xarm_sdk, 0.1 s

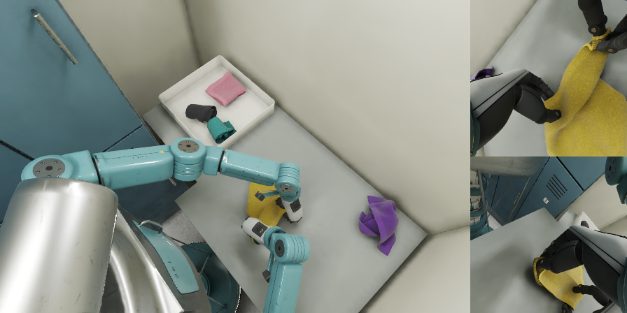R 347 -73 867, 0 3 -100, -12 99 3, 0, tips 20 35 126, 21 50 125, 6 46 125. L 485 -71 826, 1 36 -93, 4 93 36, 35, tips 15 -23 125, 21 -73 126, 4 -71 126. Base. Camera 258 -181 1744, 23 37 -90, 76 -64 -7
right.set_servo_cartesian([346.7, -73.0, 866.6, 178.2, 0.2, -173.1])
right.set_gripper_position(0)
right.move_thumb(19.6, 34.8, 125.6)
right.move_index(21.1, 49.9, 125.3)
right.move_middle(6.4, 46.2, 125.3)
left.set_servo_cartesian([484.9, -71.1, 826.4, 159.0, 0.0, 177.7])
left.set_gripper_position(307)
left.move_thumb(15.3, -22.5, 124.7)
left.move_index(20.8, -73.1, 125.9)
left.move_middle(4.0, -71.4, 125.7)
base.move(0.0, 0.0, 0.0)

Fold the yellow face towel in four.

right.set_servo_cartesian([346.7, -72.9, 866.9, 178.2, 0.2, -173.1])
right.move_thumb(18.2, 67.7, 111.3)
right.move_index(19.0, 30.8, 115.4)
right.move_middle(4.8, 36.6, 119.8)
left.set_servo_cartesian([484.8, -71.1, 826.4, 159.0, 0.0, 177.7])
left.set_gripper_position(220)
left.move_thumb(15.3, -27.5, 124.7)
left.move_index(20.8, -66.2, 125.8)
left.move_middle(4.0, -65.6, 125.7)
